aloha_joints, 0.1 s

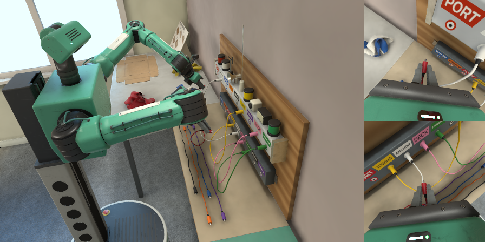R joints 99 4 -112 100 -113 88 -52, 576 28 128, 50 -29 -82, -48 -87 1, 12. L joints 116 52 -122 118 62 -75 98, 612 312 213, 52 26 -82, 45 -89 0, 12. Torso joints 626. Base. Camera 375 -1021 913, 7 83 -56, 98 -15 -10
[2.018, 0.912, -2.121, 2.064, 1.083, -1.307, 1.703, 0.11, 1.731, 0.062, -1.962, 1.740, -1.977, 1.540, -0.900, 0.11, 0.626, 0.000, 0.000, 0.000]

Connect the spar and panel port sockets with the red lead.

[2.063, 0.946, -2.115, 2.031, 1.133, -1.223, 1.502, 0.00, 1.717, -0.001, -1.959, 1.631, -2.016, 1.443, -1.062, 0.00, 0.626, 0.000, 0.000, 0.000]
